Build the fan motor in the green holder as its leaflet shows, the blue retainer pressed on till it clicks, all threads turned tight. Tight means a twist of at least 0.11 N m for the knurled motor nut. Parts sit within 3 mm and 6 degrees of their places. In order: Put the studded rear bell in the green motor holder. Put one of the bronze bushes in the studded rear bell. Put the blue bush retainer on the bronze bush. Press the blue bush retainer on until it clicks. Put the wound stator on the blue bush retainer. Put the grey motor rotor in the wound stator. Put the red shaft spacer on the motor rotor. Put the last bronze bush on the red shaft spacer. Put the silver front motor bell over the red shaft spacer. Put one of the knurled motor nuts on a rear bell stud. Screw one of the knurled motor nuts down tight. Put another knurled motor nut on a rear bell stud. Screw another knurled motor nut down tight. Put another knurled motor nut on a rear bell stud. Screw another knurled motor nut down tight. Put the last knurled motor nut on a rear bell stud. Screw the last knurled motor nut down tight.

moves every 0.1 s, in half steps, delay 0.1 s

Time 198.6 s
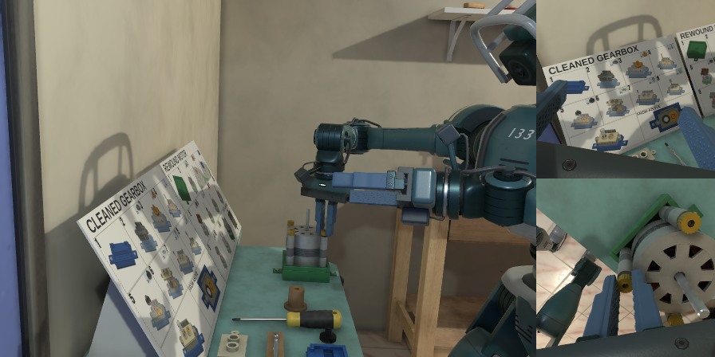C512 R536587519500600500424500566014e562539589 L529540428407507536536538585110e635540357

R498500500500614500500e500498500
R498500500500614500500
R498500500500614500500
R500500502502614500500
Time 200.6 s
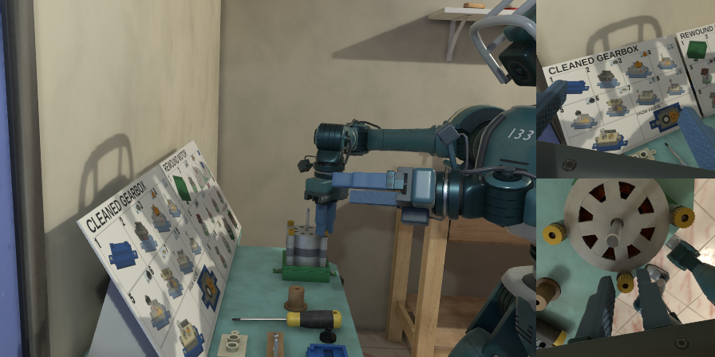C512 R536587519499600501556500583023e562539589 L529540428407507536536538585110e635540357

R500500500500386500500
R500500500500386500500e500488502
R500500500500386500500
R500500500500386500500
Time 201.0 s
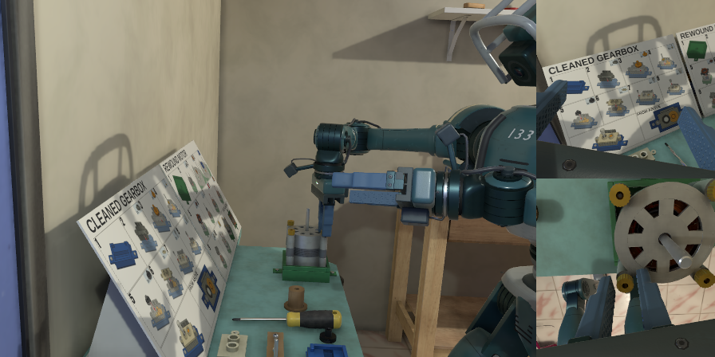C512 R536587519500600501474499596023e562538589 L529540428407507536536538585110e635540357

R500500500500386500500
R500500500500386500500
R500500500500386500500
R500500500500386500500
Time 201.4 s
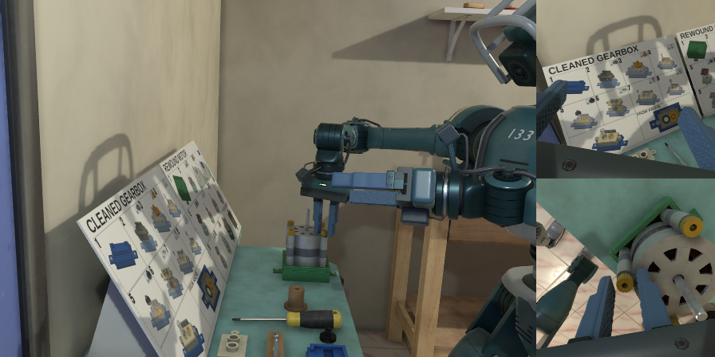C512 R536587519500600501410499543023e562538589 L529540428407507536536538585110e635540357

R500500500500388500500
R500500500500386500500
R500498500500386500500e500494500
R500498500500386500500
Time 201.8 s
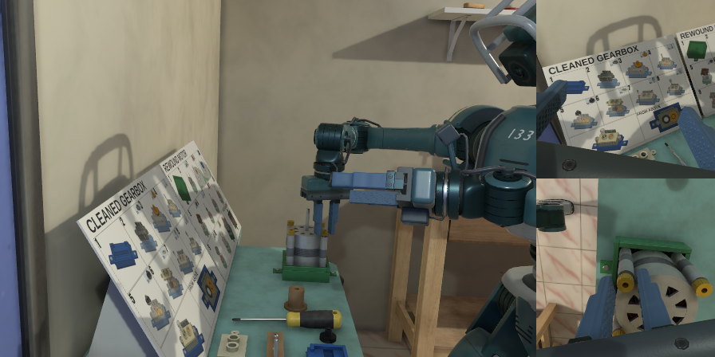C512 R536587519499600501409500459023e562538589 L529540428407507536536538585110e635540357

R500500500500386500500
R500502500500386500500
R500500500500388500500
R500500500500388500500
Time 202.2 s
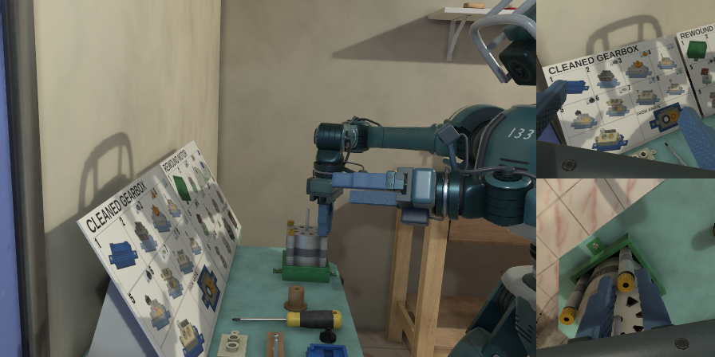C512 R536586519499600501472500404023e562537589 L529540428407507536536538585110e635540357

R500500500500386500500e500490502
R500500500500386500500
R500498500500402500485
R500498500500482500500
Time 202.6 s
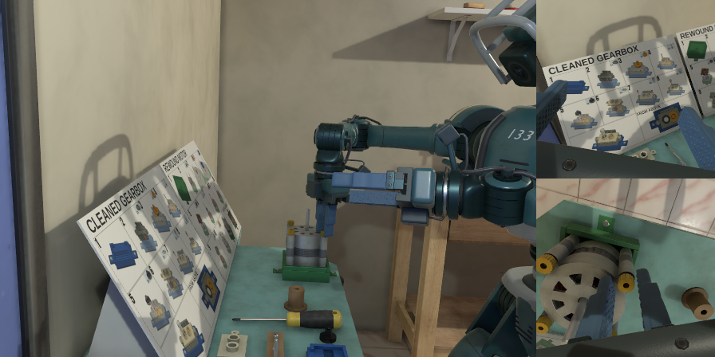C512 R536586519499600500554501416023e562536590 L529540428407507536536538585110e635541357

R500500500500566500500
R500500500502606500500
R500500500500614500500
R498500500500614500500
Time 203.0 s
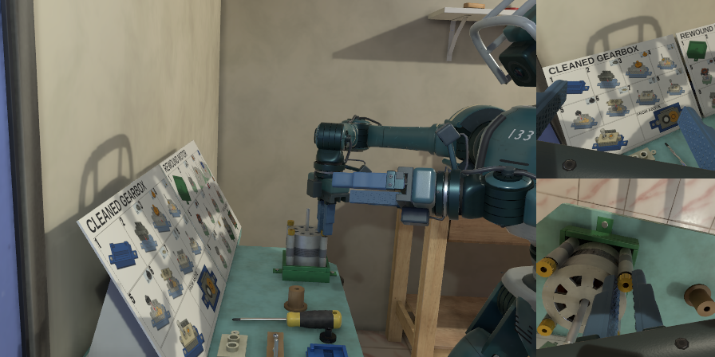C512 R536586519500600501530501404015e562537589 L529540428407507536536538585110e635540357

R498500500500614500500
R498500500500614500500
R500500502500614500500
R500500502500614500500e502496504
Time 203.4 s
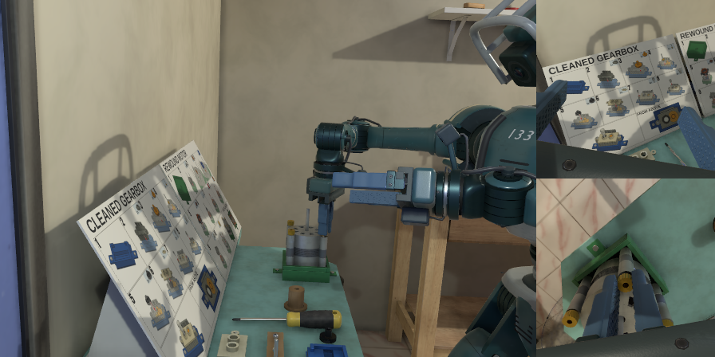C512 R536586519500600501447500415015e562538589 L529540428407507536536538585110e635540357

R500500502500614500500
R500500502500612500500
R500500502500614500500
R500500502500614500500
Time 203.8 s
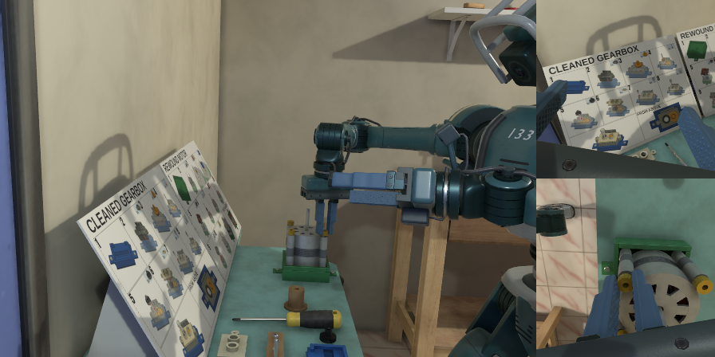C512 R536586519500600500401500485015e562537589 L529540428407507536536538585110e635540357

R500500502500612500500
R500500502500612500500
R500500502500614500500
R500500500500614500500e500498500
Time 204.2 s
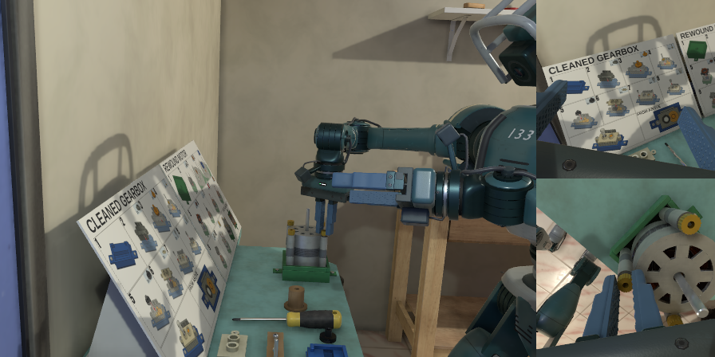C512 R536586519499600500424499565015e562538589 L529540428407507536536538585110e635540357

R500500500500614500500
R500500500500614498500
R500500500500614498500
R500500500500614500500
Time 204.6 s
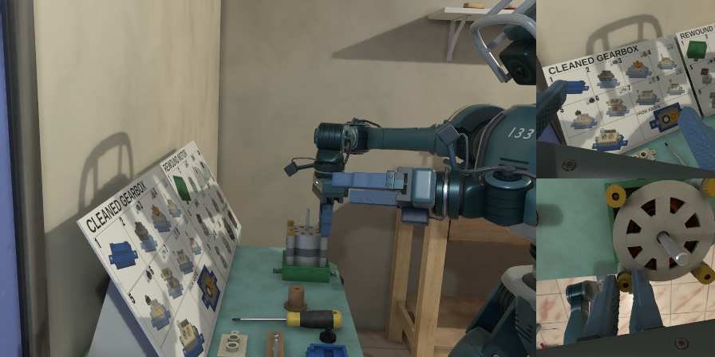C512 R536586519500600501499499600015e562539589 L529540428407507536536538585110e635540357

R500500500500612500500
R500500500500614500500e500500500
R500500500500614500500
R500500500500614500500
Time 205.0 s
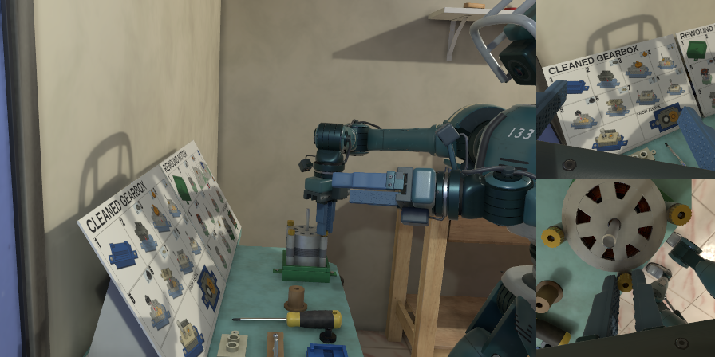C512 R536586519500600500575500566015e562539589 L529540428407507536536538585110e635540357

R500500500500606500500
R500500500500566500500
hold
hold
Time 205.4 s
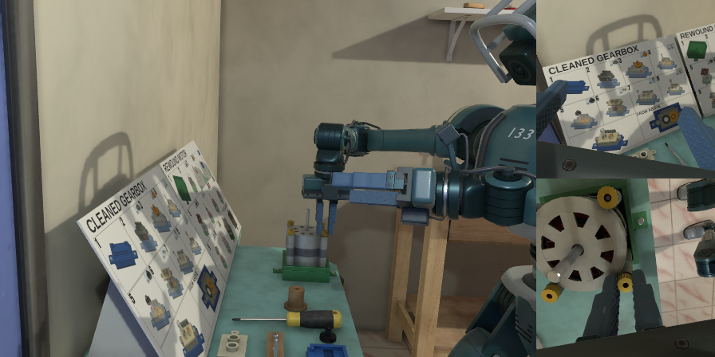C512 R536586519499600500600501501015e562540589 L529540428407507536536538585110e635540357

hold
R500500500500452500510
R500500500500404500509
R500500500500388500500e498488498
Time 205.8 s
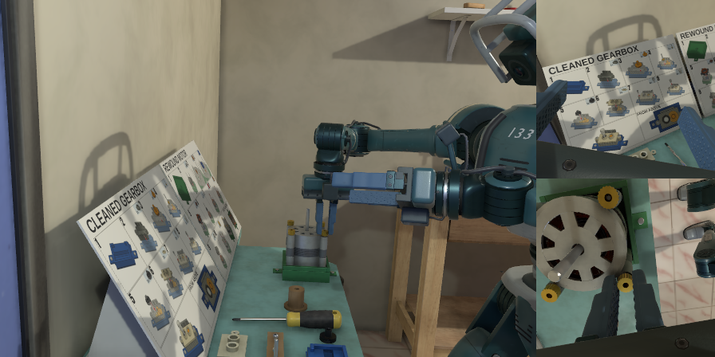C512 R536586519499600500599500514020e562540589 L529540428407507536536538585110e635540357

R500500500500388500500
R500500500500386500500
R498500500500386500500
R498500500500388500500
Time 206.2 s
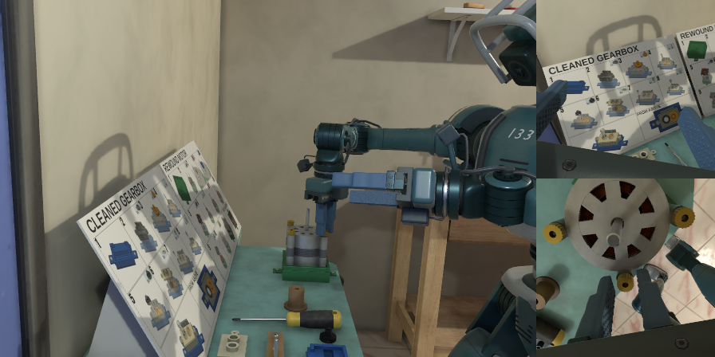C512 R536586519500600501555500584024e562539589 L529540428407507536536538585110e635540357

R500500500500386500500
R502500500500386500500
R500500500500386500500
R500500500500386500500
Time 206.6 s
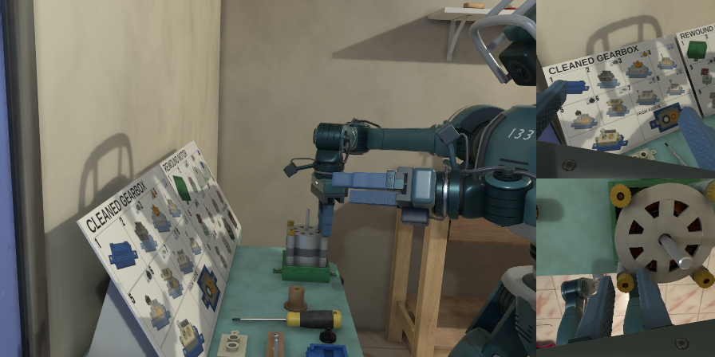C512 R536586519500600501473499596024e562539589 L529540428407507536536538585110e635540357

R500500500500388500500e500490502
R500500500498388500500
R500500500498386500500
R500500500500386500500
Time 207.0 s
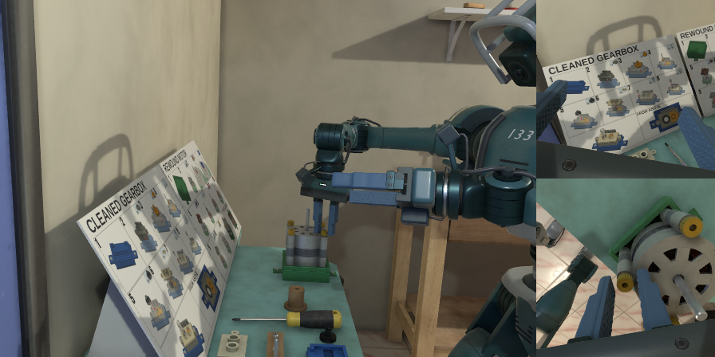C512 R536586519500600501410499543024e562538589 L529540428407507536536538585110e635540357

R500500500500388500500
R500500500500386500500
R500502500500386500500
R500502500500386500500e500494500
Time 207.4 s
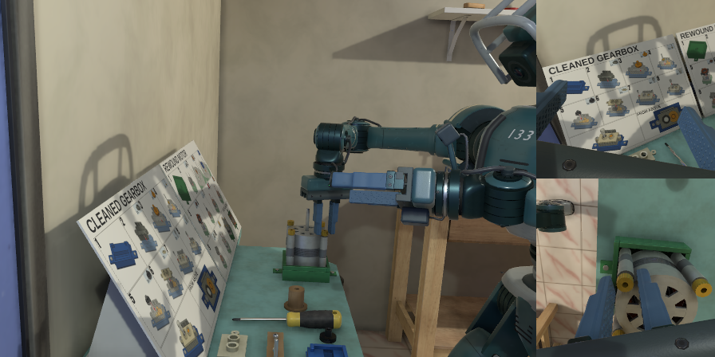C512 R536586519500600501409500459024e562538589 L529540428407507536536538585110e635540357

R500500500500386500500
R500500500500386500500
R500500500500388500500
R500500500500388500500
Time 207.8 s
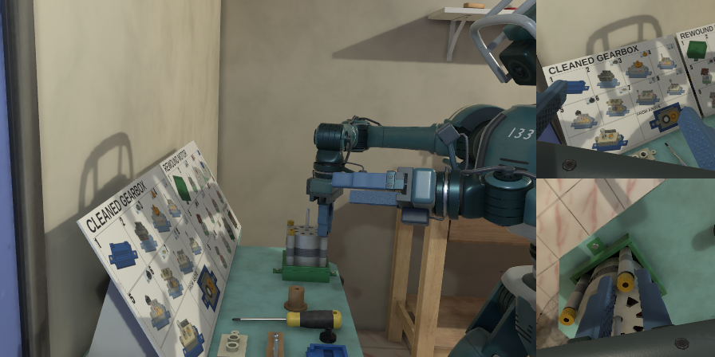C512 R536587519500600501471501404024e562537589 L529540428407507536536538585110e635540357

R500500500500386500500
R500500500500386500500
R500500500500402500485
R500500500500482500500e500490502
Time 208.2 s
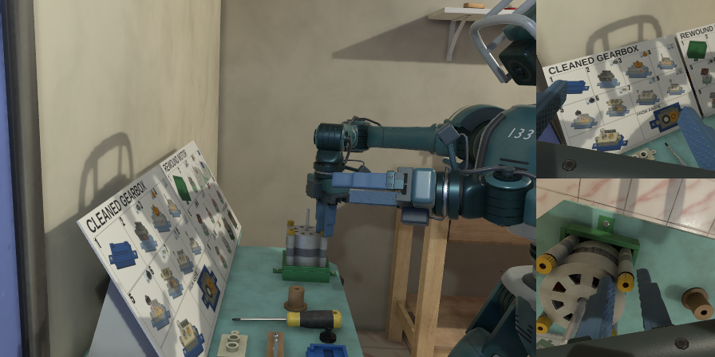C512 R536587519500600500554501416024e562537589 L529540428407507536536538585110e635540357

R500500500500568500500
R500500500500606500500
R500500500500614500500
R500500500500614500500
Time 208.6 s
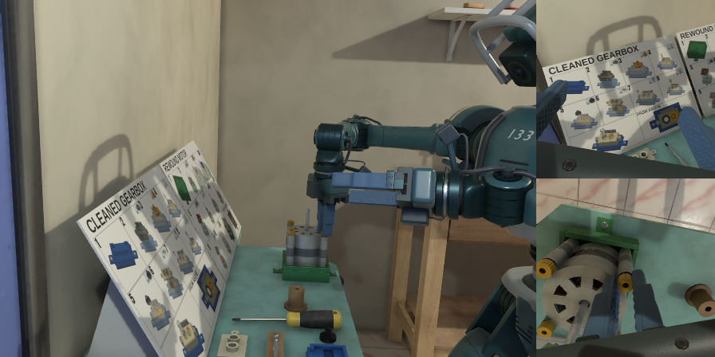C512 R536587519500600500529501404015e562536590 L529540428407507536536538585110e635540357

R500500500500614500500
R500500500500614500500
R500500500500614500500
R500500500500612500500
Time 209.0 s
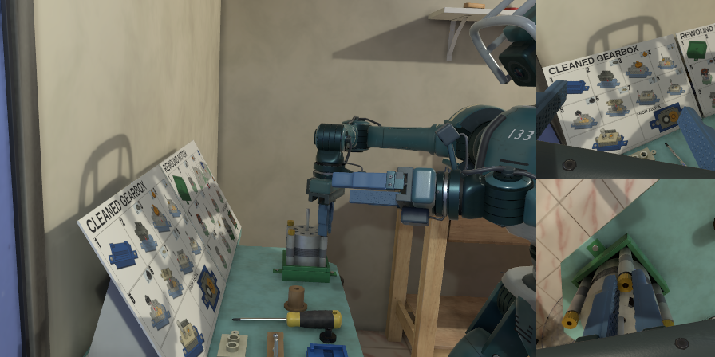C512 R536587519499600501446500416015e562537590 L529540428407507536536538585110e635540357

R500500500500614500500
R500500500500614500500
R500500500500614500500
R500500500500614500500e500496500
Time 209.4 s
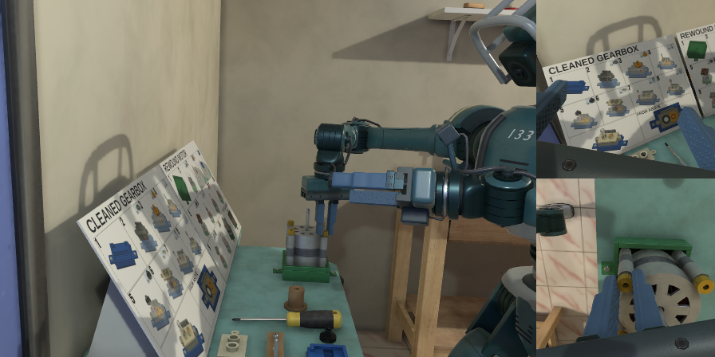C512 R536587519499600501401499485015e562538589 L529540428407507536536538585110e635540357

R500500500500614500500
R500500500500612500500
R500500500500614500500
R498500500500614500500
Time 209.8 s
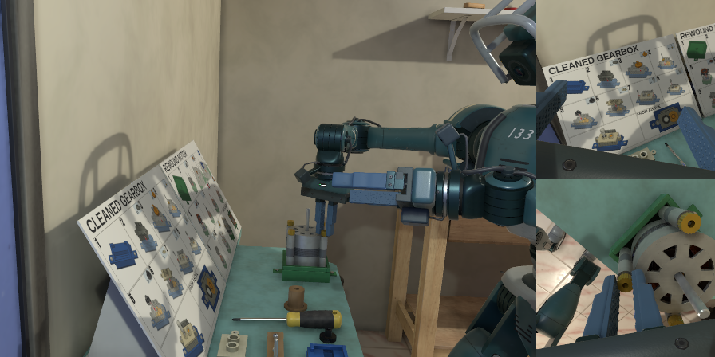C512 R536587519500600501424499565015e562538589 L529540428407507536536538585110e635540357

R498498500500614500500
R498498500500614500500
R500498500500614500500
R500498500500612500500e500498500
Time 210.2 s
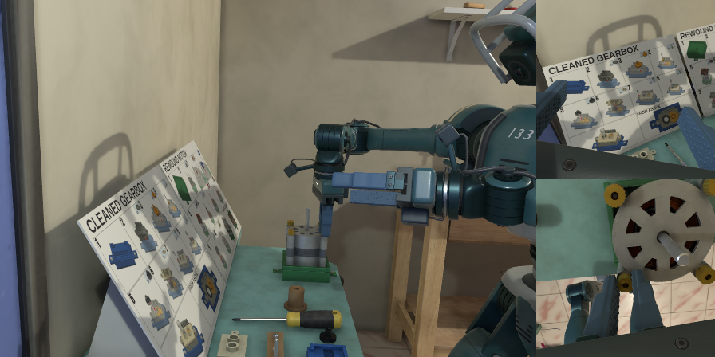C512 R536587519500600501500499600015e562539589 L529540428407507536536538585110e635540357

R500498500500612500500
R500498500500614500500
R500498502500616500500
R500498502500614500500
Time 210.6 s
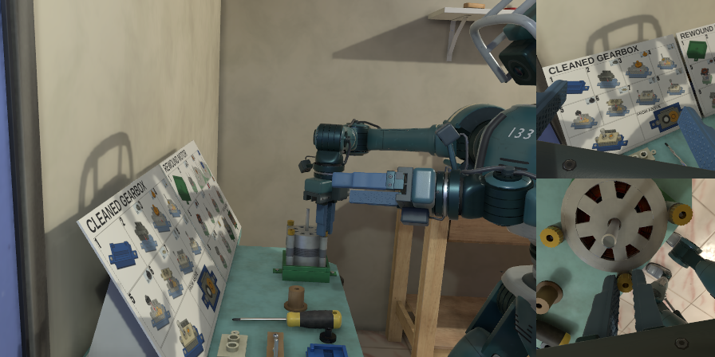C512 R536587519500600501576500566015e562540589 L529540428407507536536538585110e635540357

R500498502500606500500
R500498500500566500500
R500498500500524500500
hold
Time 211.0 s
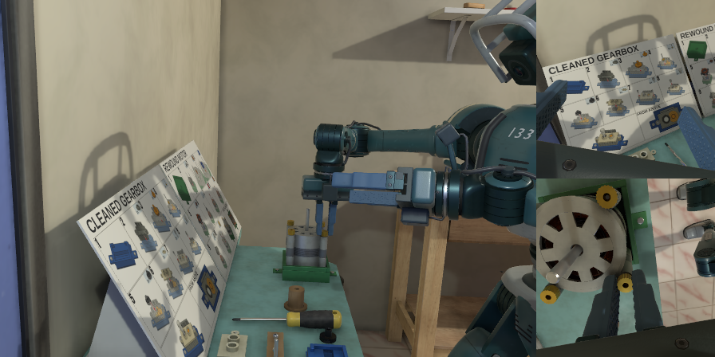C512 R536587519500600500600500500015e562541589 L529540428407507536536538585110e635540357

hold
R500498500500452500510
R500498500500404500509e498490498
R500498500500388500500
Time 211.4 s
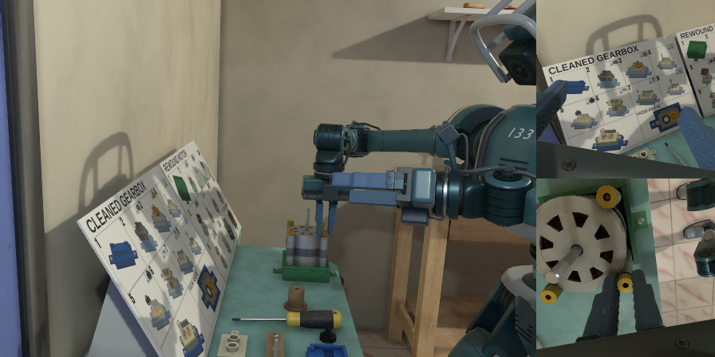C512 R536587519500600500599500513016e562541589 L529540428407507536536538585110e635540357

R500500500500386500500
R500502500500386500500
R500500500500386500500
R500500500500386500500
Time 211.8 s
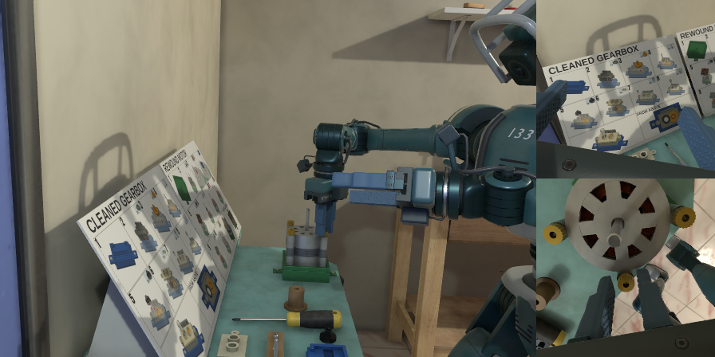C512 R536587519500600501556499583024e562539589 L529540428407507536536538585110e635540357

R500500500500386500500
R500500500500386500500e500492502
R500500500500386500500
R500500500500388500500
